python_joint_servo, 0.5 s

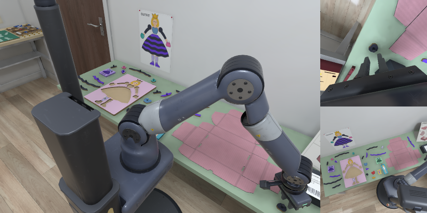R joints 72 54 79 17 31 -43, 268 -525 61, 23 -22 -95, 66 75 -1, 24. Torso joints 493. Base. Camera -304 -357 763, 64 46 -61, 60 -80 2
arm.servo_j([1.253, 0.945, 1.383, 0.291, 0.547, -0.756])
arm.gripper.move(0.024)
torso.move(0.493)
base.move(0.000, 0.000, 0.000)

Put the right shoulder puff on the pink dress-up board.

arm.servo_j([1.250, 1.015, 1.385, 0.333, 0.488, -0.798])
